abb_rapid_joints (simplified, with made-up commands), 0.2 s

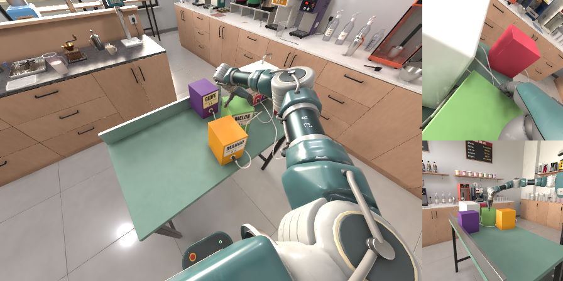R joints 91 38 -113 53 -110 86 -66, 654 -426 180, 0 0 -100, -9 -100 0, 96, tips 21 -23 117, 21 118 117, 4 117 119, -12 117 116, -28 107 100. Torso joints 838. Base. Camera 127 -35 691, 55 -24 -80, -40 -92 0
MoveAbsJ [90.5,38.3,-113.2,52.6,-110.4,85.6,-65.6], v10, fine, tool0;
g_MoveTo 96.0;
Set_thumb [20.6,-23.1,117.3];
Set_index [21.2,118.4,116.8];
Set_middle [4.1,116.8,119.4];
Set_ring [-12.3,116.7,115.6];
Set_little [-28.3,107.1,100.5];
Set_torso [837.7];
Set_base [0.0,0.0,0.0];

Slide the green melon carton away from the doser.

MoveAbsJ [93.0,44.6,-114.2,62.8,-112.9,84.6,-65.7], v300, fine, tool0;
Set_thumb [13.6,21.9,125.3];
Set_index [20.0,83.6,125.6];
Set_middle [5.1,98.8,122.3];
Set_ring [-11.7,109.4,118.1];
Set_little [-28.3,107.0,100.6];
Set_base [0.4,0.1,0.1];
